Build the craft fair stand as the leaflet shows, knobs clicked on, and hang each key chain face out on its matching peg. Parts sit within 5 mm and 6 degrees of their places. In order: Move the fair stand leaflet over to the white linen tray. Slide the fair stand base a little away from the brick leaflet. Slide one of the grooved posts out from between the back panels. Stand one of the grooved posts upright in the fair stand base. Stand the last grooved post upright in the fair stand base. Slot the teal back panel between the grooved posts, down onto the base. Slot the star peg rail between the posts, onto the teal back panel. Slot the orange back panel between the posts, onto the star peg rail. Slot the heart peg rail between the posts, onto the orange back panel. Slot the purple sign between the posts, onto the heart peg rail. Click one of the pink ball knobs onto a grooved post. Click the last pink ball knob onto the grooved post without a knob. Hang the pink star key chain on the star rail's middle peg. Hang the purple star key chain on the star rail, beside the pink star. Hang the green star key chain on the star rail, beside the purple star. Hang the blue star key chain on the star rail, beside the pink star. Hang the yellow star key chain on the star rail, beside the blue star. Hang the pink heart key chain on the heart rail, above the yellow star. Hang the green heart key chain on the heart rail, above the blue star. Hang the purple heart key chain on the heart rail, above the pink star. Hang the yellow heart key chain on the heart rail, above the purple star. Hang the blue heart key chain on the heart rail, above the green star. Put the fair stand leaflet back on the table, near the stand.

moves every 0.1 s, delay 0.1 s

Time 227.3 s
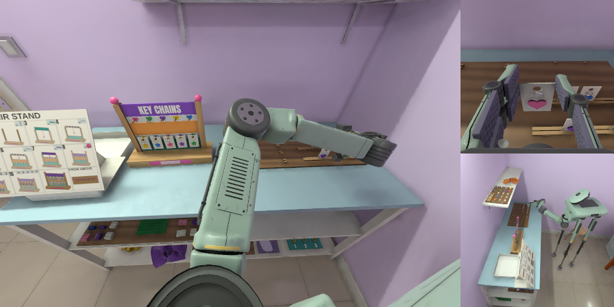C541 R592589385498534594600500503045e509548328 E479542

R434497496e435502501
R434497497e437497493
R435496496e437504490
R435497496499498500500e435510487
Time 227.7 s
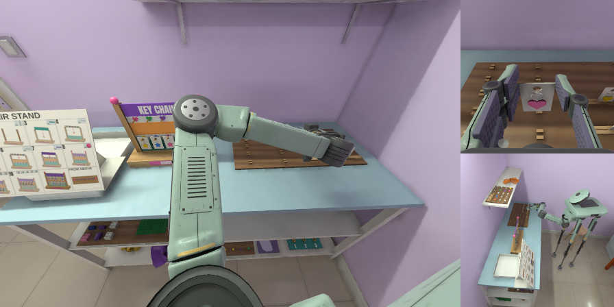C541 R564587384497534594600500503045e481546328 E479542

R434497497e435506479
R434497496
R435496496
R434496496
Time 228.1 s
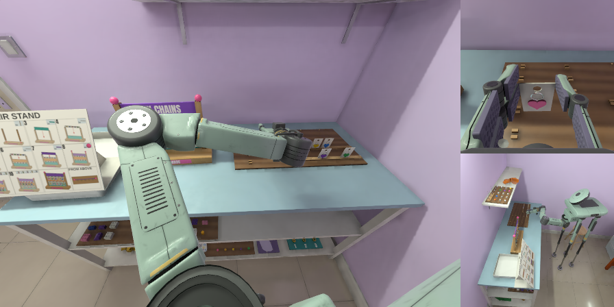C541 R535585382496535593600500504045e452548319 E479542

R434496496
R436497496e448507447
R436497496e452510442
R436496496e458510438
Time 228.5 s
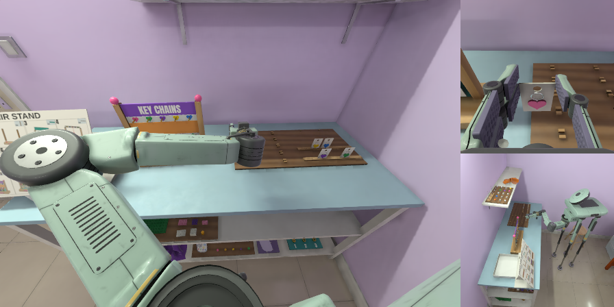C541 R507584380496536593600500504045e427548297 E479542

R435496495500499500500e465510435
R434496495e472510433
R434496496e479510434
R434495496e486508438
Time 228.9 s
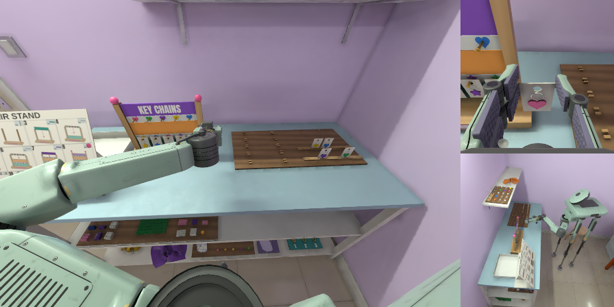C541 R475581378495536593600500505045e409553262 E479542

R435496495e492504441
R436496495e499500449
R435496496499499500500e502497455
R436496496e507488463
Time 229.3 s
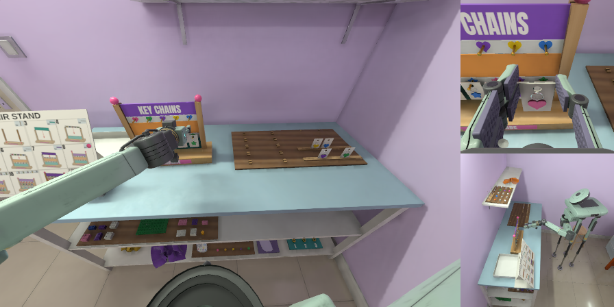C541 R450580376495536593600500505045e407554243 E479542

R435496495e509486468
R435496495e507492476
R436497497e504496485
R436497500e502497493
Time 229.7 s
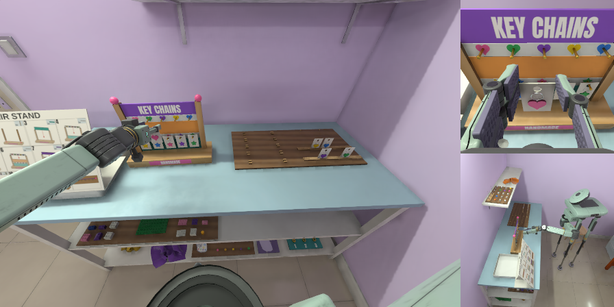C541 R421578374495536593600500506045e410550229 E479542

R446498509e496507507
R461501522e491516522
R477504530
R490504528
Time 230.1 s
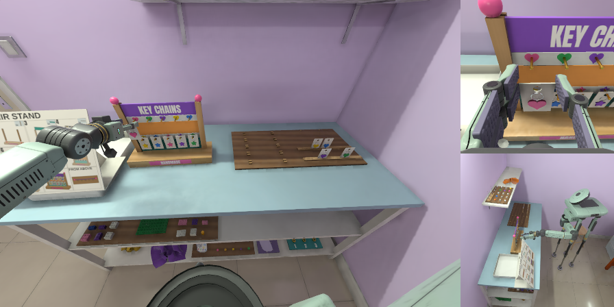C541 R399578382495536593600499505045e408554235 E479542

R498502519
R501501508
hold
hold
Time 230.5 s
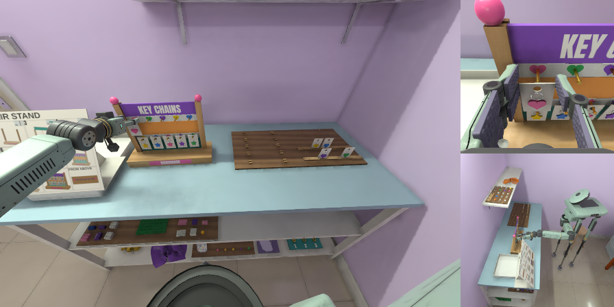C541 R398579387494536593600500506045e407555240 E479542

hold
hold
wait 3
R500501506
R500501510500499500500
